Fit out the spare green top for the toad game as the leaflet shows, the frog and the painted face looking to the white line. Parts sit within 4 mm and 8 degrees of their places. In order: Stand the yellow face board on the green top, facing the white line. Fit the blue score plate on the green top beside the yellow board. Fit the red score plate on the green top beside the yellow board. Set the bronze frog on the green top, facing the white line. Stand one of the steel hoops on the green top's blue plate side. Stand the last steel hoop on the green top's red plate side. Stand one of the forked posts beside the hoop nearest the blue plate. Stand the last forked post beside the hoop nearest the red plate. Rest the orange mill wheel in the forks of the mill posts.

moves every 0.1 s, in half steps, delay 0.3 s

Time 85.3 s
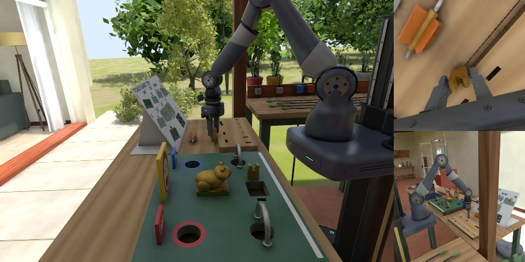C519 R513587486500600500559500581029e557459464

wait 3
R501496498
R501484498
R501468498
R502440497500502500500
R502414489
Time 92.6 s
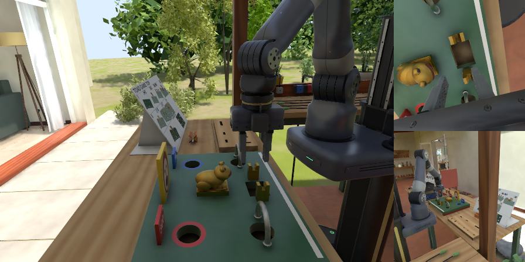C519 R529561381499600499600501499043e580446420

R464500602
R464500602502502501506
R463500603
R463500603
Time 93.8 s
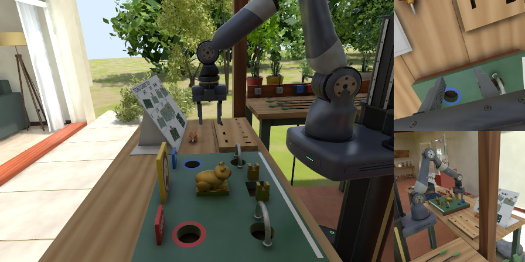C519 R506560449499600499600501498052e570448444

R465508600
R464520597502502501504
R467536592
R473556577
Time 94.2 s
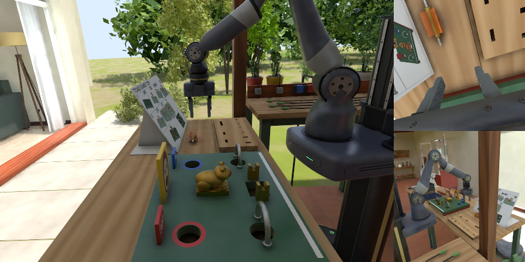C519 R498561471500600500600500498055e562453453

R482572554
R490572529
R497552510
R500528500
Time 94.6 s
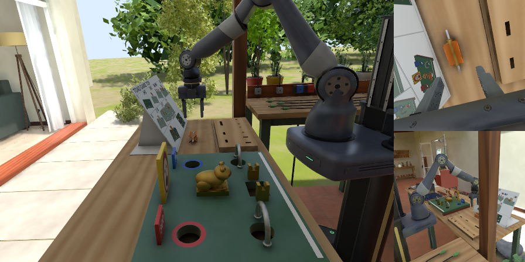C519 R492570490500600500600500497059e553463464

hold
hold
R503498499
hold
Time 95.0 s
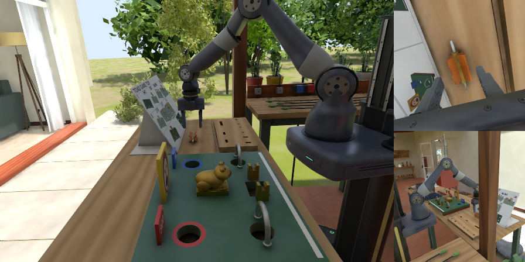C519 R491581492500600500600500498059e549467466

hold
hold
R501498498
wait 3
R503514499
R504528498498500499490
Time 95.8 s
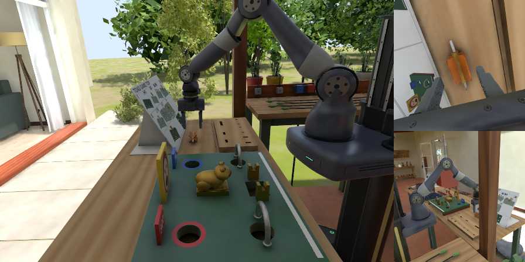C519 R491580492500600501600500498059e549467465

R502538497
R501540498499502502500
R503528499
R502512501
R500502500
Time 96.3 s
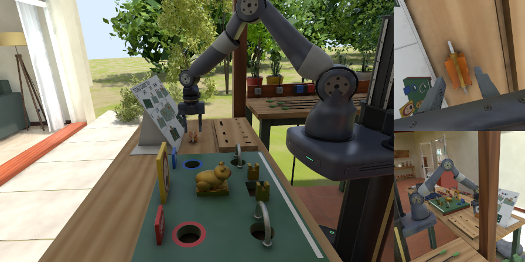C519 R491587491500600500600500497049e546470467

hold
R503500499500500500460
R502500501500500500460
R502498501500500500460
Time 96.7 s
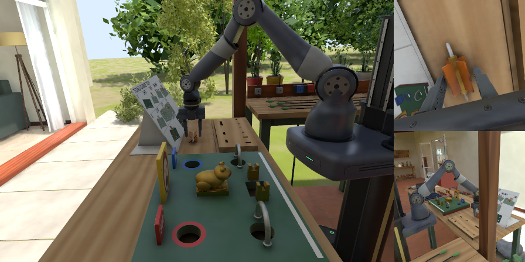C519 R491590491499600499600501497049e545471467

R500498500500500500462
hold
R503498499
R503498499
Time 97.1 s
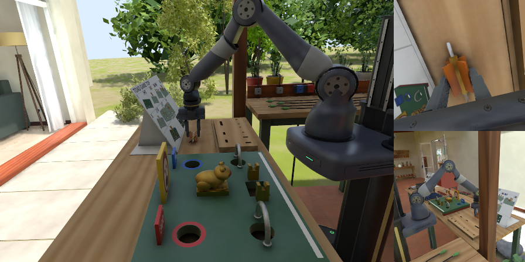C519 R491590492500600499600500497036e545471467

hold
R500496500
R501482498
R503464499
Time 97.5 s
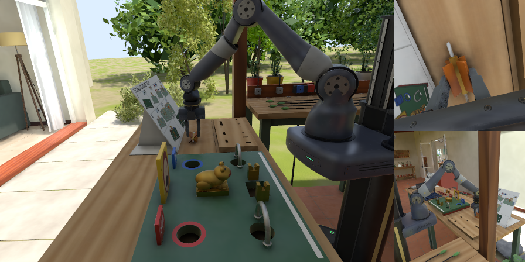C519 R491590491500600499600500497035e545471467

R505434496
R507410488
R511398474
R517402459500498500500
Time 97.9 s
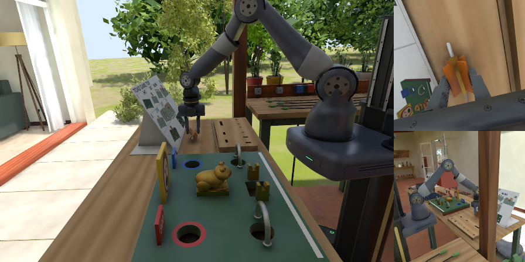C519 R491582491500600499600500497035e549467466

R525414438
R532430421
R538456408
R542476401
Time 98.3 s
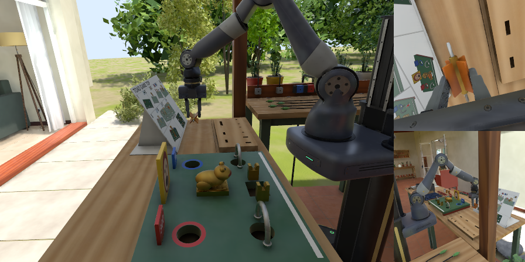C519 R494562482499600500600501497035e560455457

R544490398
R543496400
R541498399
R542498397498498499500
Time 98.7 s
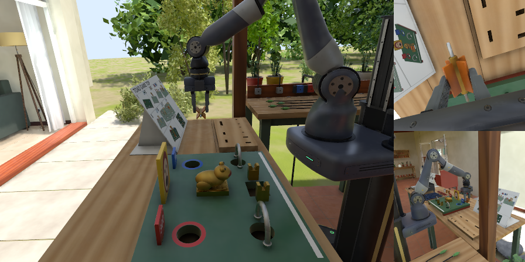C519 R503555461499600500600501497035e570448447

R542498397
R542500397
R542500397
R542498397
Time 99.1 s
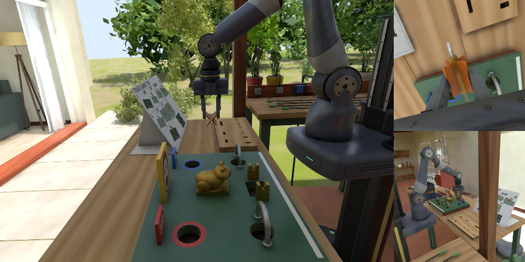C519 R511555438500600500600500498035e578444439

R543498395500498500500
R542500397
R542500397
R539502398
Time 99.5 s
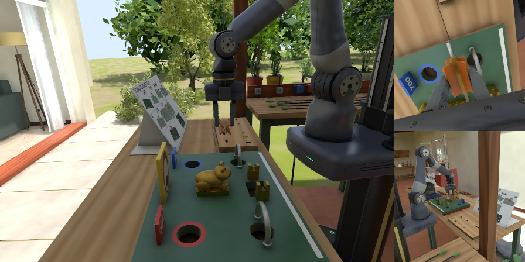C519 R520555415499600500600501499035e583443432

R539510398
R540522400
R533542415
R524556435
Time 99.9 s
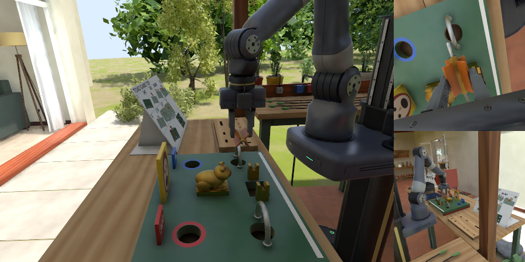C519 R529556393499600500600501499035e585443425

R511552465
R504538489
R502520501
R501506503
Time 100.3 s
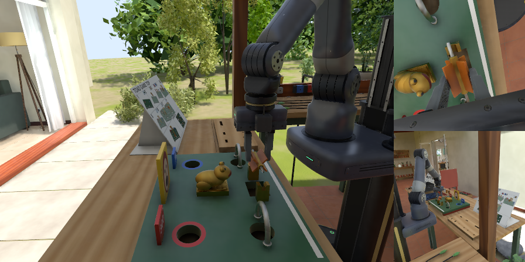C519 R534567378500600500600500499035e580447415

hold
R499498502500498500500
hold
hold
hold
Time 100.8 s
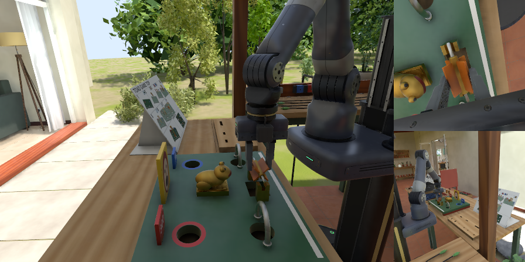C519 R534570378500600500600500499035e578448414

hold
R501498503
hold
R501500503
R501500503
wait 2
R501502503499500502500
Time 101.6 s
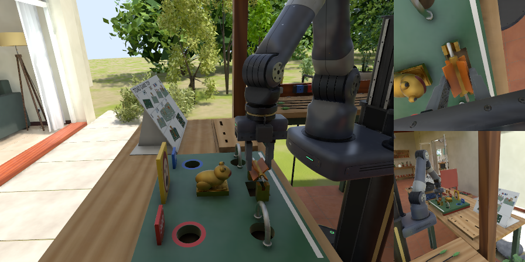C519 R534570378500600500600500500035e578448414

R501508503
R502508501499500502500
R502508501
R502508501
R499510502
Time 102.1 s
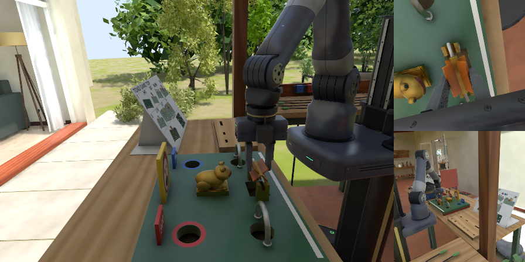C519 R534571378499600499600501500035e577448413

R499510502
R501510503
R502510501
R502508501
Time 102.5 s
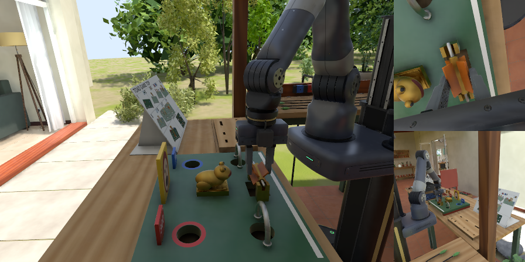C519 R534573378498600499600502500035e576449412

R501504503
hold
hold
hold
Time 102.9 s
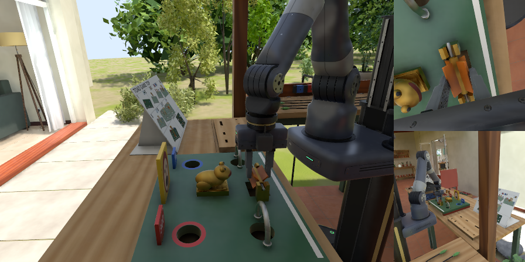C519 R534575378498600499600502500035e575450411

R502500501500500500513
hold
hold
R499500502
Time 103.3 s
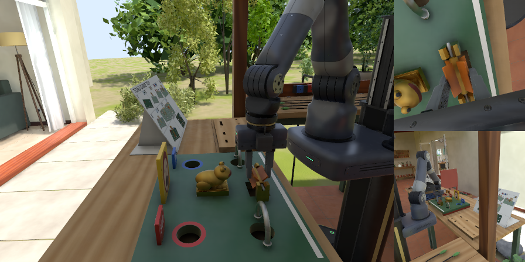C519 R534575378498600499600502500040e575450411

R499494502
R501484503
R501466503
R500444500
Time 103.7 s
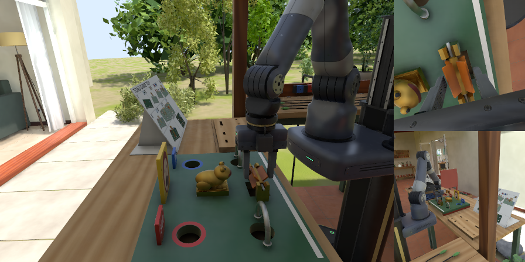C519 R534575378499600499600501500048e575450411

R503426502
R508416507
R515420514
R526434520
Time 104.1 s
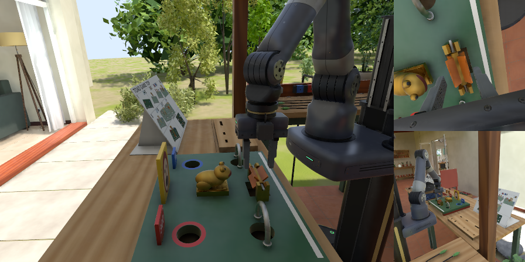C519 R534564378498600499600502500048e582446417

R531456523
R526478520
R515492514
R506498506
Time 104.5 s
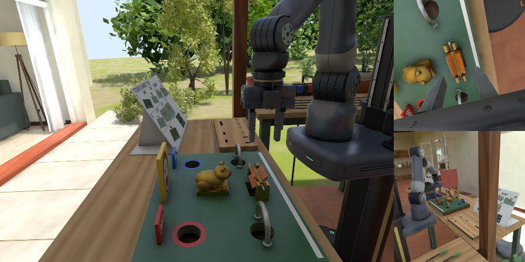C519 R539550382498600499600502500048e593441426

hold
hold
hold
hold
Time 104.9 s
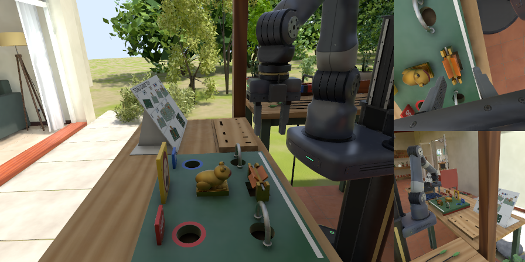C519 R541549383498600499600502500048e595441427

hold
hold
hold
hold
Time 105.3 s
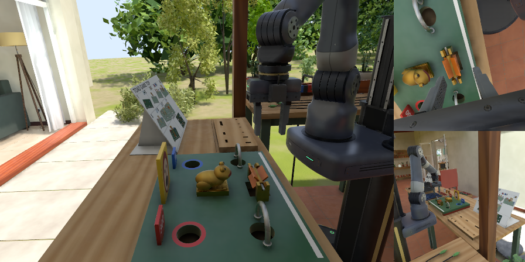C519 R541549383498600499600502500048e595441427

hold
hold
hold
hold
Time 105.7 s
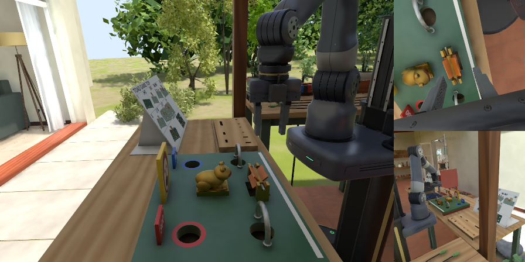C519 R541549383498600499600502500048e595441427

done
